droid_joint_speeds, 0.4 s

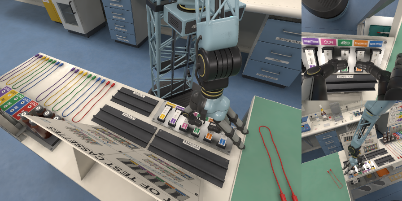R joints 42 38 17 118 -16 24 -52, 581 -254 29, 6 5 -100, 79 60 8, 20, tips 0 -23 158, 30 125 157, 0 21 160, -30 124 157. Torso joints 523. Camera 818 -538 565, -62 22 -75, 40 92 -5

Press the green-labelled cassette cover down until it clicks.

[-0.03, 0.06, -0.03, -0.02, -0.02, -0.04, 0.02, 0.87, 0.000, 0.000, 0.000, 0.000, -0.005, 0.003, 0.000, 0.000, 0.000, 0.000, 0.000, 0.000, 0.000]
